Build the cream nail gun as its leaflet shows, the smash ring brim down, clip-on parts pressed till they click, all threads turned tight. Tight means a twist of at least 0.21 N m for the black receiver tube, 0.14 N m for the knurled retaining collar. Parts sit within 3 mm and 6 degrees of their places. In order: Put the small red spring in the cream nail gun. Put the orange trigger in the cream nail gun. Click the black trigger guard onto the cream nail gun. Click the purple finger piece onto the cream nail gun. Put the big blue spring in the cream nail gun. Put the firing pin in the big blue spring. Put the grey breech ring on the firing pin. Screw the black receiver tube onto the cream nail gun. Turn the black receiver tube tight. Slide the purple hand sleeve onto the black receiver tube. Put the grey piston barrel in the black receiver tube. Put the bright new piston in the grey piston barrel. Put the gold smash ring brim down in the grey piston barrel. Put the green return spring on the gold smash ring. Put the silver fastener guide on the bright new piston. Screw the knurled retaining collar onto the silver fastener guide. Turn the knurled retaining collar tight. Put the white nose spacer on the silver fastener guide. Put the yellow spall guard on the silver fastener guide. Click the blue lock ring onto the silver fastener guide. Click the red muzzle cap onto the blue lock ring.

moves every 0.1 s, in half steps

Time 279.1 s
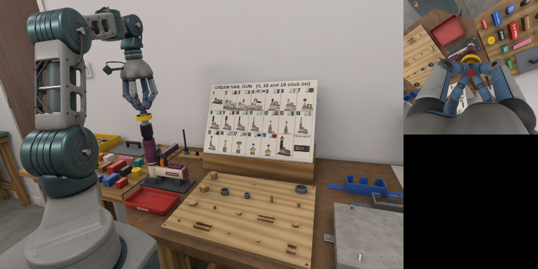C519 R440542459499600499514501599016t500483657i518500656m500518657r483500657e421485392

hold
hold
R500506500
R500512500e480512509
R500516500e474516513
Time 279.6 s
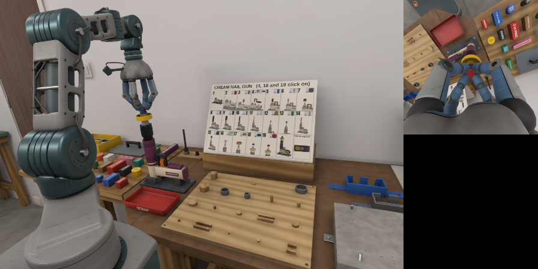C519 R440542459499600499514501599015t500483657i518500656m500517657r483500657e420486392

R498520501
hold
Rt500512495i484500492r517500491
hold
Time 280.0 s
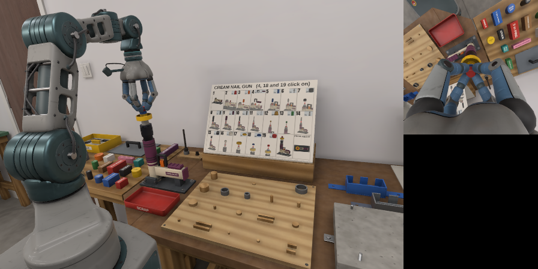C519 R439543459500600500514500599015t500483656i518500656m500517657r483500657e417487393

hold
R501508502
R499500504
R501494504e530488494
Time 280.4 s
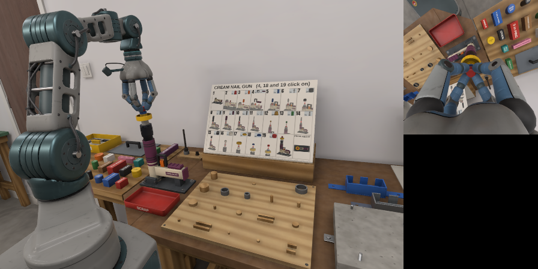C519 R439543459500600499513501599015t500483657i518500656m500517657r483500657e419486392

R501488502e535486491
R502488499e525492493
hold
hold
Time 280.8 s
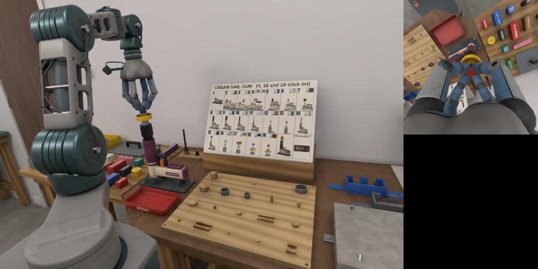C519 R439542459500600498514502599016t500483657i518500656m500518657r483500657e424485390

hold
hold
Rt500506497i491500496m500491496r509500496
R500496500t500500499i500500499m500500499r500500499
